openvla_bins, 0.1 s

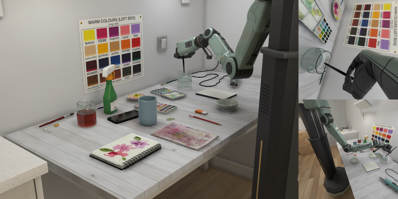R 194 -246 1973, -5 27 96, -100 4 -7, 0, tips 22 43 129, 25 64 131, 8 53 82, -14 49 73. Base. Camera 557, -2 -95 -31

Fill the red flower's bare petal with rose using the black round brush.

124 113 124 128 126 127 0 128 128 128 128 128 128 128 128 128 128 128 128 128 128 128
